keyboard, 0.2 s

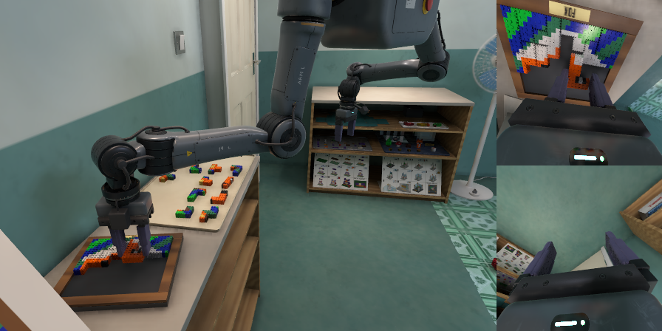R 419 451 1326, 0 100 0, -72 0 -69, 94. L -252 420 531, 0 100 0, 100 0 4, 40. Base. Camera 481, -1 40 91, 100 2 0

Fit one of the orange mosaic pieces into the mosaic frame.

L> a1 f3 s1 x11
